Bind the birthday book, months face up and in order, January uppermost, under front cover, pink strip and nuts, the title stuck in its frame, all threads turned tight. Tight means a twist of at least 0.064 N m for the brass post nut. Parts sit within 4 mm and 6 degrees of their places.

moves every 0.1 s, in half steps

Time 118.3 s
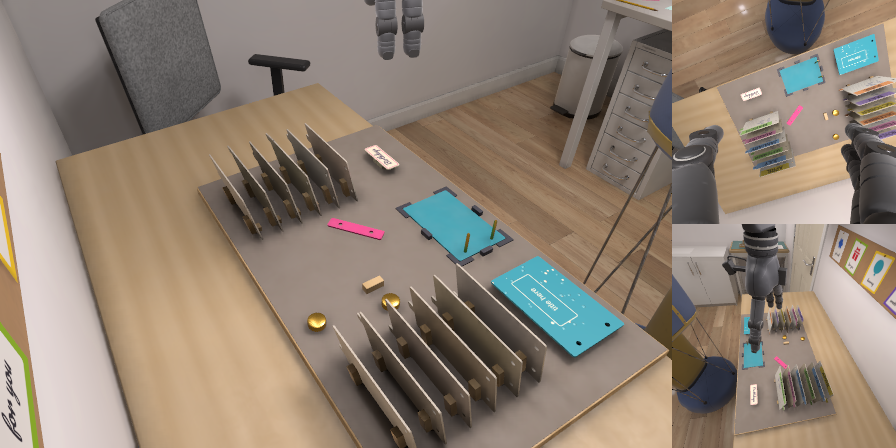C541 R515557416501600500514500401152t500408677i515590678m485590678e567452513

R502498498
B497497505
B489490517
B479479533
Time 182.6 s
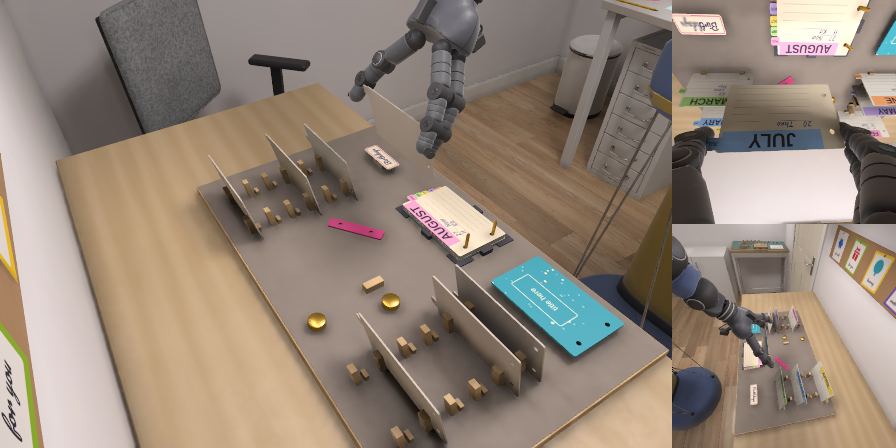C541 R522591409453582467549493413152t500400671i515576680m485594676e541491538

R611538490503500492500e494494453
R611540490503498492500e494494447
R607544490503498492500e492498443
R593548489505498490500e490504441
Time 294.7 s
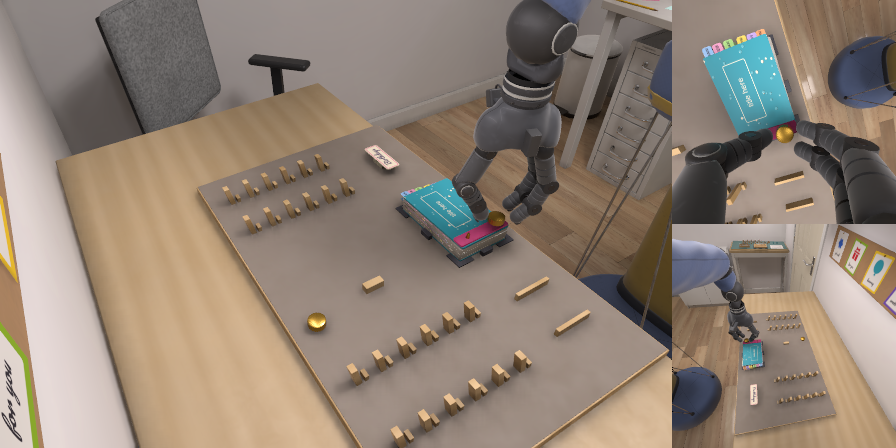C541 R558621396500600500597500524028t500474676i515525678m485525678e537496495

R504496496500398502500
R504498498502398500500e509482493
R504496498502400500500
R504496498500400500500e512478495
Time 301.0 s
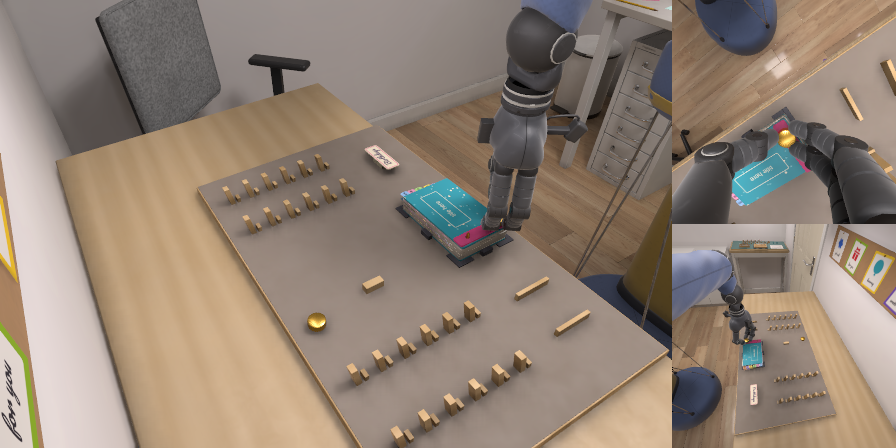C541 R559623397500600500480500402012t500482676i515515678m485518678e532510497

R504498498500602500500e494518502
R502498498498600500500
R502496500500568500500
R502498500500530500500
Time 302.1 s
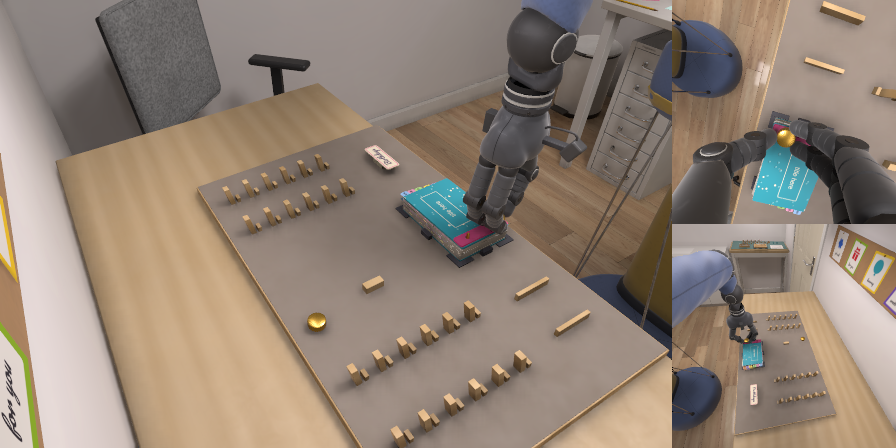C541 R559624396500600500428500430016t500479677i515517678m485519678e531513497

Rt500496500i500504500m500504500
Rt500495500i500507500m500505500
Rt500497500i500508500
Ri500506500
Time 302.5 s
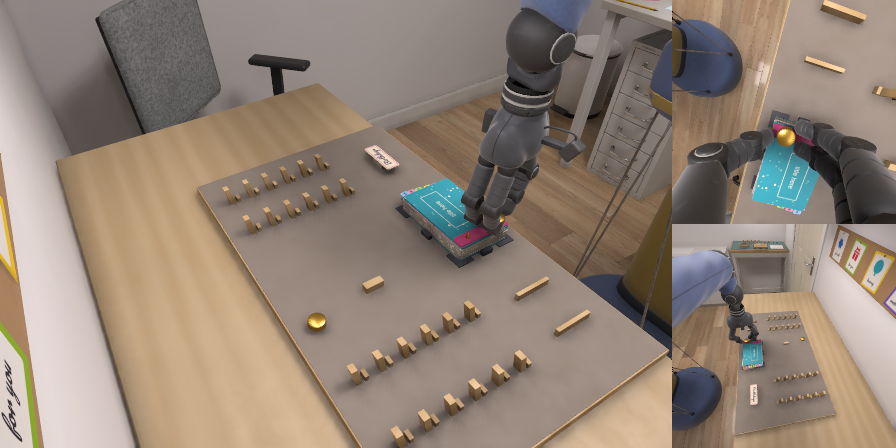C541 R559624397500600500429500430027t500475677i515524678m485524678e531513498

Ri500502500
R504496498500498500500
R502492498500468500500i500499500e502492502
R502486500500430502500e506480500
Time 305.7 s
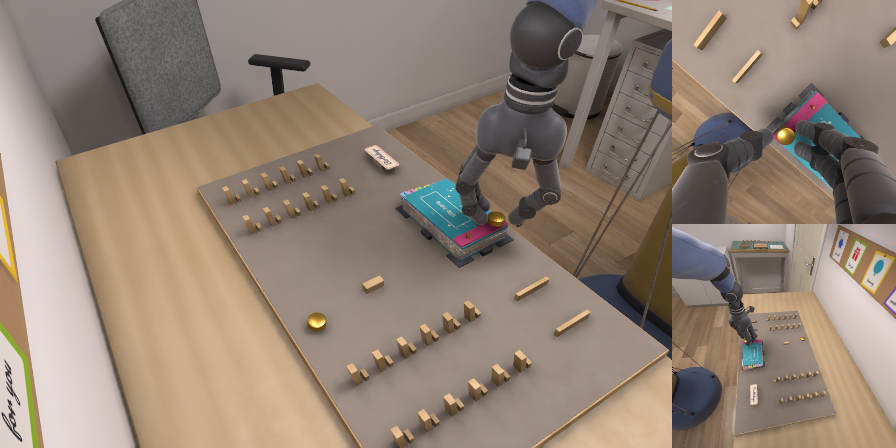C541 R559622396499600500403499522028t500475677i515525678m485525678e546479489

R502506502500400500500
R502502500500422500500
R502500498500460500500
R502498498
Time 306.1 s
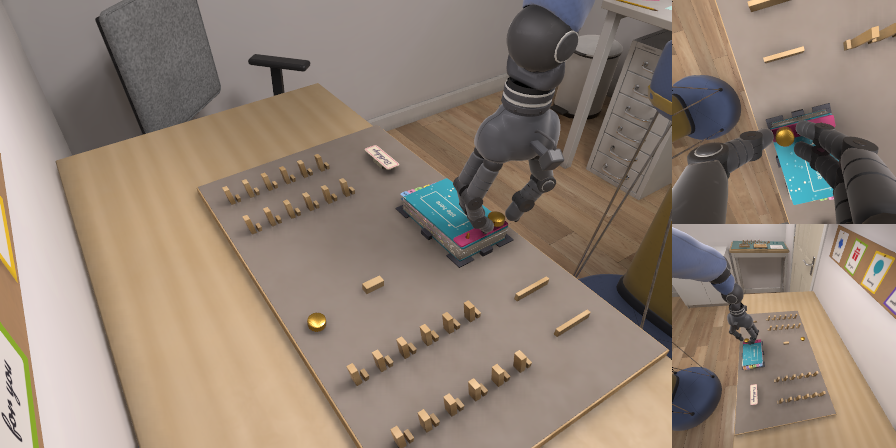C541 R559623396500600500403500477028t500475677i515525678m485525678e548476488

hold
hold
Rt500506500i500495500m500495500
hold
Rt500506500i500495500m500495500
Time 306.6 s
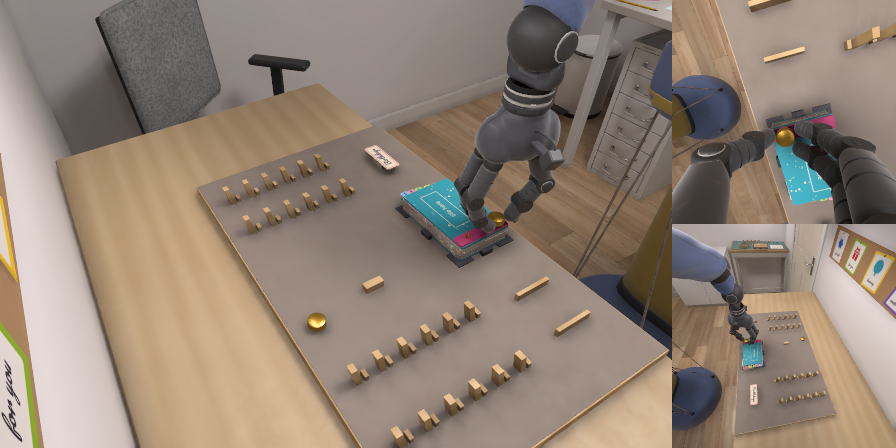C541 R559623396500600500403500478020t500479677i515522678m485521678e548476488

Rt500501500i500495500m500495500
Ri500495500m500495500
Ri500495500m500495500
Ri500495500m500500499
Rt500505498i500498499m500497499
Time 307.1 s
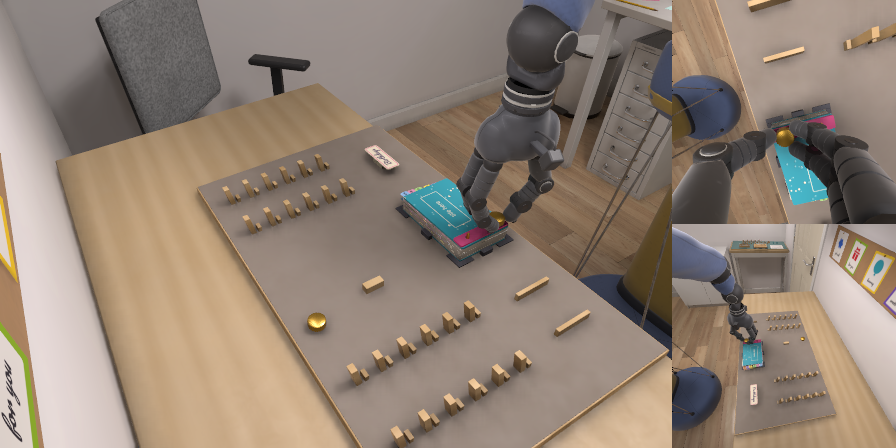C541 R559623396500600500402500478016t500478677i515516679m485518678e548476488

Rt500509497i500496498m500494498
Rt500510496i500495497m500492497
hold
Rt500509497
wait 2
R502496500500540500500t500509497
R502498498500580500500i500494498m500492497e486522505
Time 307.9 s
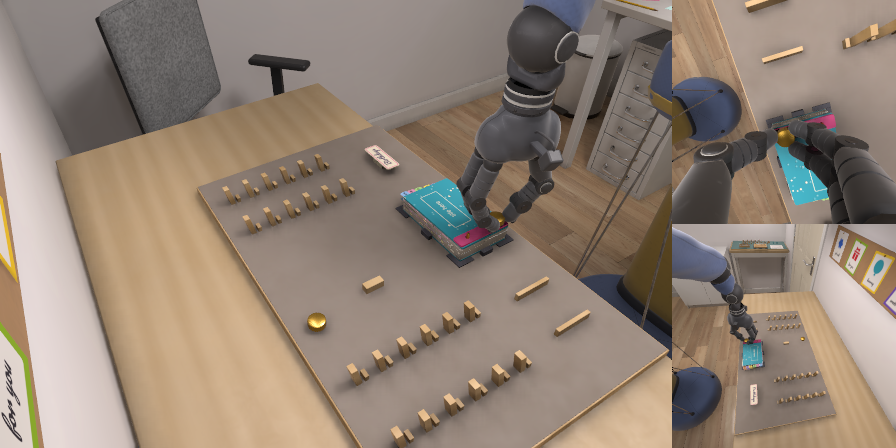C541 R559623396500600500401500487013t500481677i515515677m485517678e548477488

R502498498500600500500t500510496
R502496498500602500500t500512496i500493498m500491497
R502498500500602500500m500490497e481530511
R502498500500602500500
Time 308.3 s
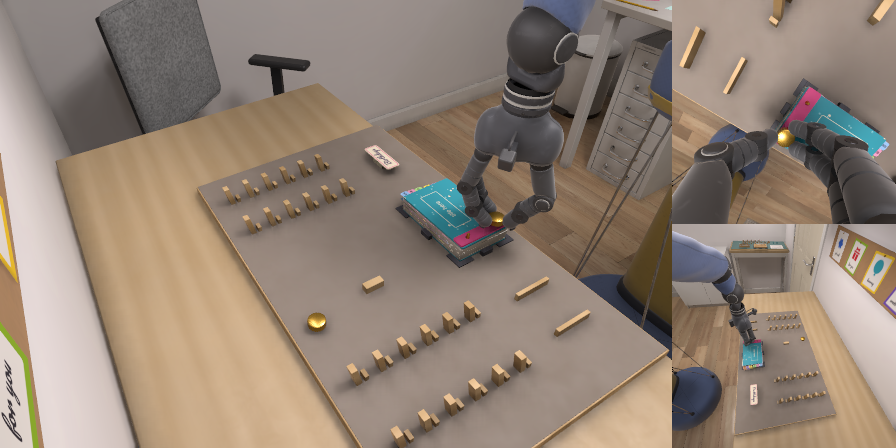C541 R559624396500600500418500557013t500481677i515515678m485517678e544483490

R502498498500602500500t500512495
R502498500500602500500e483528509
R502498500498602500500
R502498500500602502500
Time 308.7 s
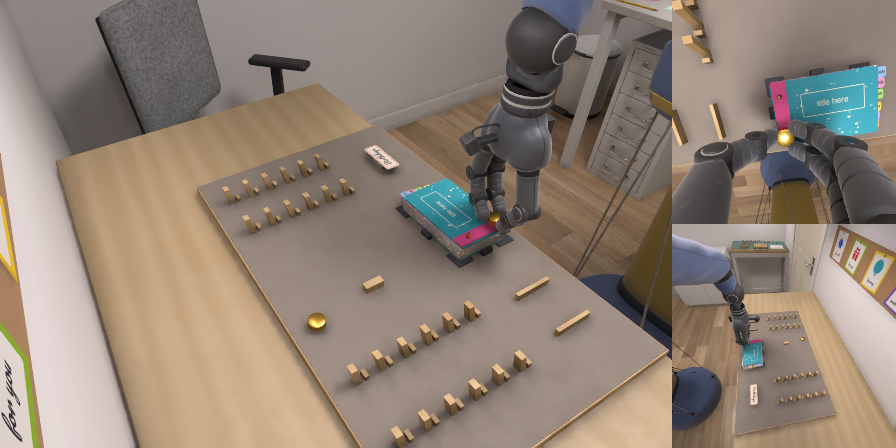C541 R559624396500600500477500597012t500481677i515515678m485517678e541488492

R502498500500602500500e486526505
R502498500500602500500
R502498500498602500500
R502498500498602500500e487528509
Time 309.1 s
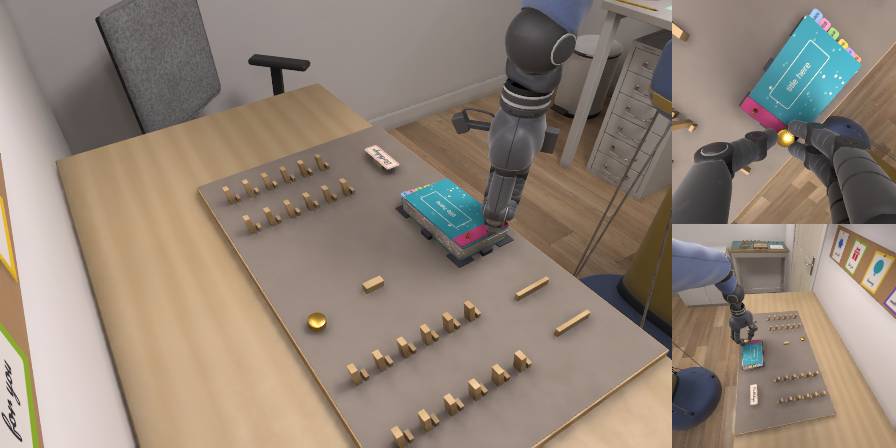C541 R558624396500600500548500587012t500481677i515515678m485517678e538493493

R502498500500602500500
R502498500500602500500
R502498500500602500500e487528507
R502498500500602500500
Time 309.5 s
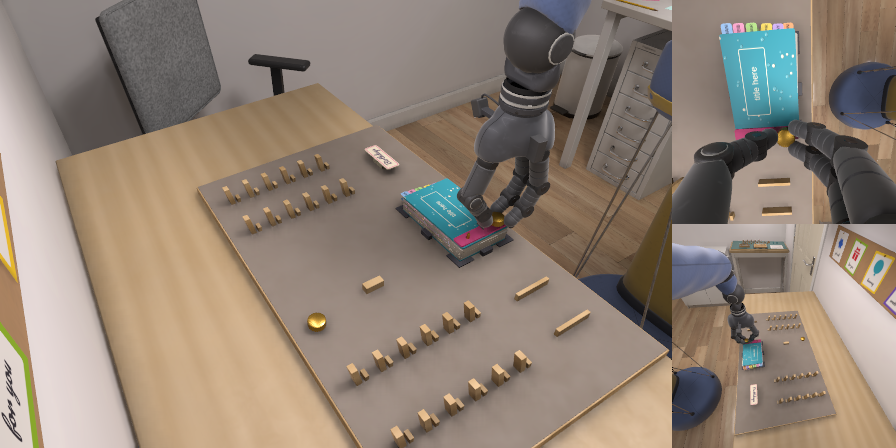C541 R558624396500600500595500532012t500481676i515515678m485517678e536498495

R504498500500600500500e490524505
R504498500498600502500
R504498500500602502500e489522507
R502498500500602500500
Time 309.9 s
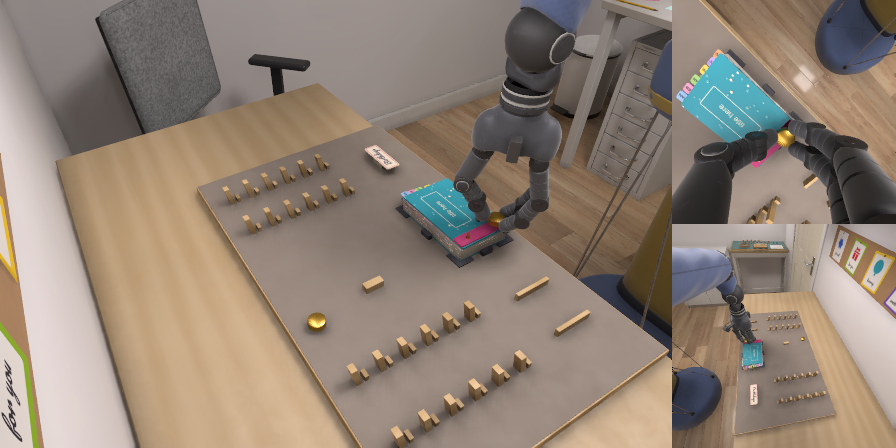C541 R558624396500600500592500461012t500481676i515515678m485517678e534503496

R502498500500602500500e492522505
R504498500498602500500
R504498500498602500500e491524507
R504498500500602500500
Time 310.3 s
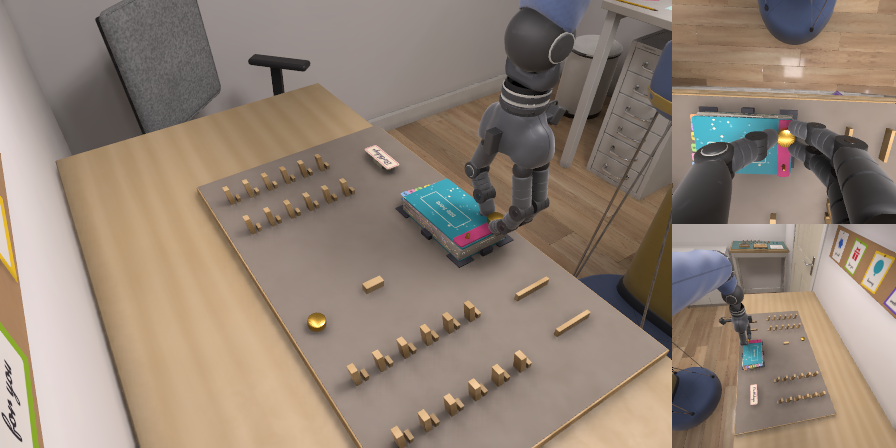C541 R558624396500600500542500409012t500481676i515515678m485517678e533507497

R504498500500600500500e494520500
R504498500500598500500
R504498500500598500500
R504498500500600500500e494520502
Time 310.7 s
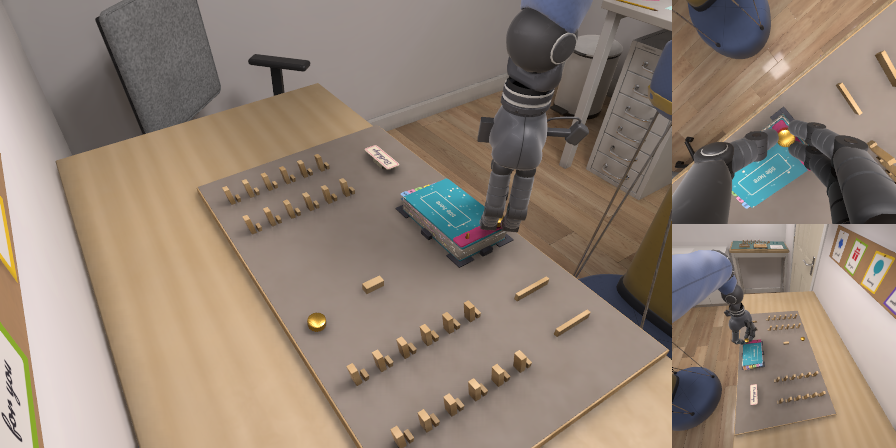C541 R559624396500600500472500404012t500481676i515515678m485517678e531511497

R502498500500600500500
R502498500500572500500
R502498500500534500500
hold
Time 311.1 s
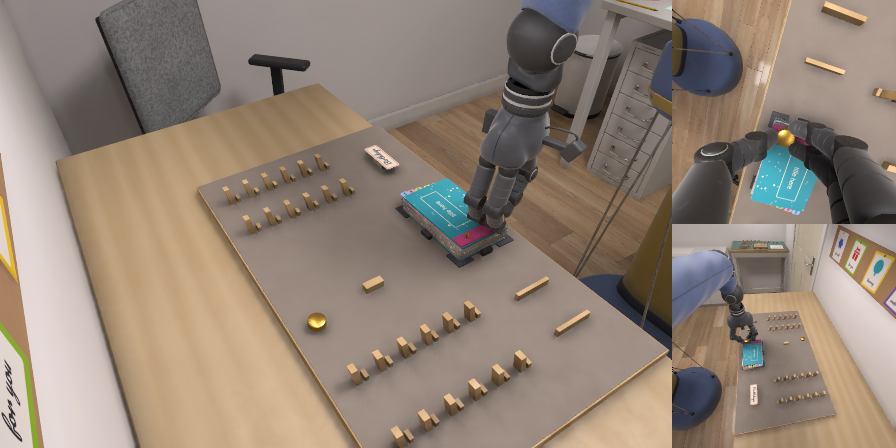C541 R559624396500600500428500430012t500481676i515515678m485517678e531514497

hold
Rt500510496i500493497
Rt500504499i500497499m500496499
Rt500499500i500501500m500501500
Rt500498500i500502500m500502500
Rt500497500i500503500m500503500
Rt500497500i500504500m500504500
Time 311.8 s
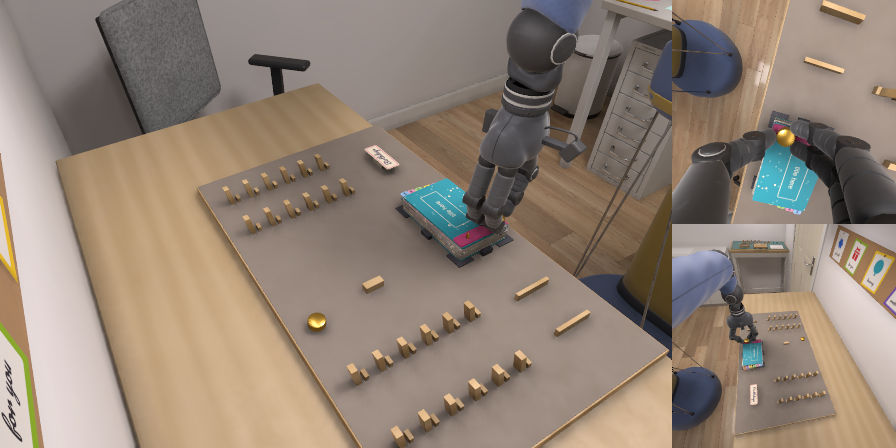C541 R559624396500600500428500430018t500478677i515518678m485520679e531514497

Rt500495500i500508500m500506500
Rt500497500i500508500
Ri500505500
Ri500501500
hold
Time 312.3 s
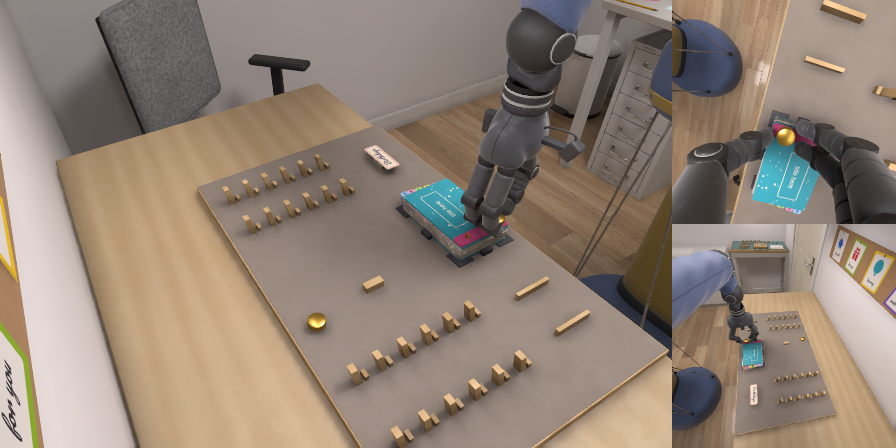C541 R559624397500600500428500430028t500474677i515525678m485525679e531514497

R502492498500472500500e502492502
R502486498500434500500e506480502
R502482498500408502500e506478504
R504486498500402502500e506480500
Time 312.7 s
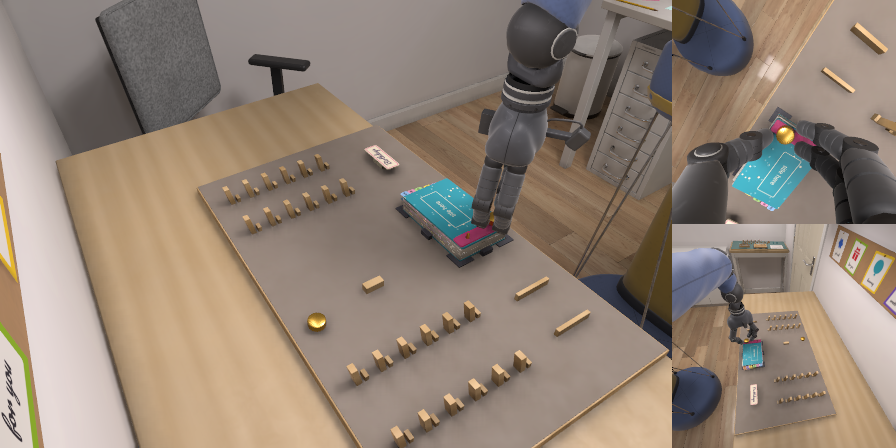C541 R559622396500600500461500408028t500474677i515525678m485525679e532510497

R502488498502402500500e506480500
R500494500502402500500e506484498
R500496498502402500500
R502496498500402500500e506484496
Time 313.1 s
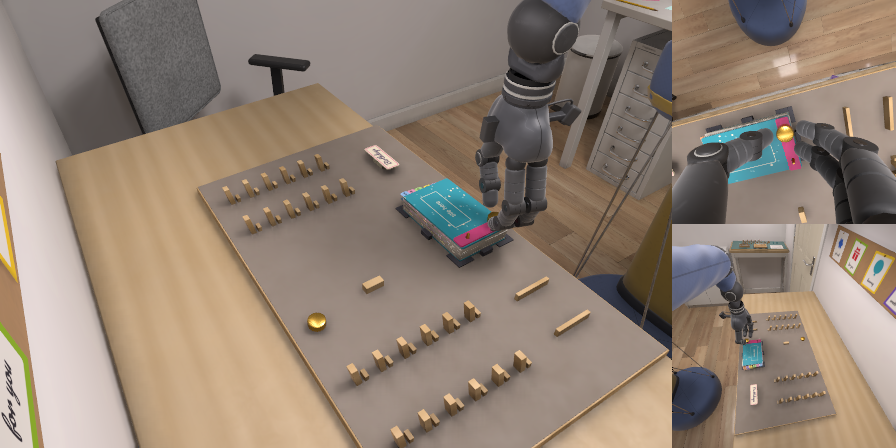C541 R558621396500600500530500405028t500474677i515525678m485525679e533506497

R502498498500402500500
R502498500500402500500
R502498498502402502500e506484496
R502498498502402502500
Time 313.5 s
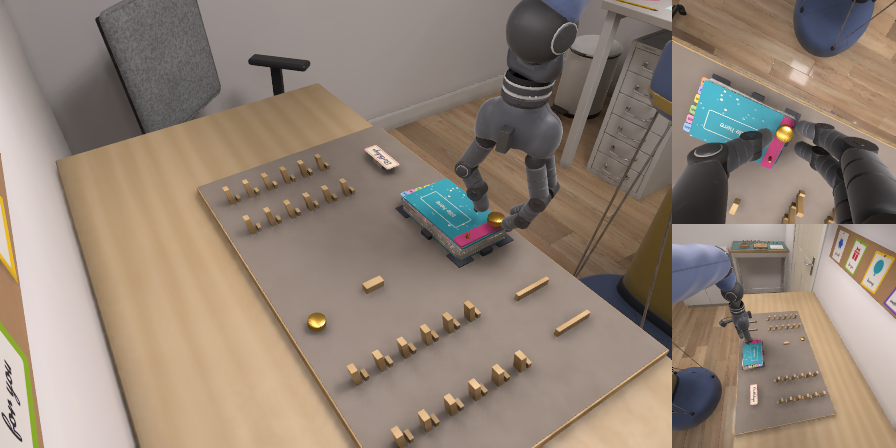C541 R558621396500600500585500447028t500474677i515525678m485525679e534502496

R502496498502402500500e508478495
R502496498500402500500
R502498498500400500500
R504502498500398500500e506486494
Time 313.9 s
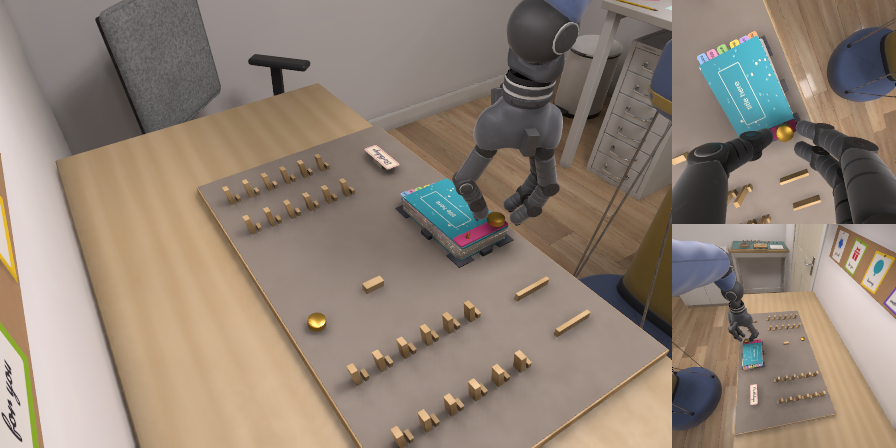C541 R558621396500600500599500516028t500474677i515525678m485525679e536498496

R502504498502398500500
R504504498500398502500
R504506498500398502500e508486495
R504506500500398500500
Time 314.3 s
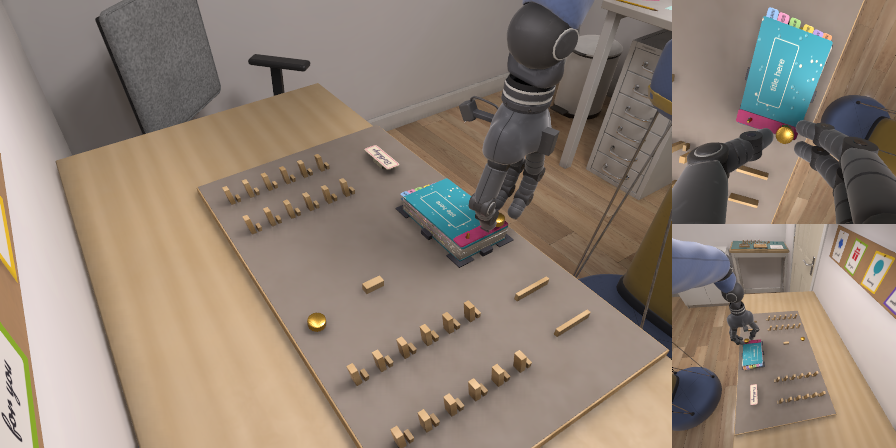C541 R558622396500600500562500578028t500474677i515525678m485525679e538494494

R504506498502412500500
R502502498500450500500
hold
hold
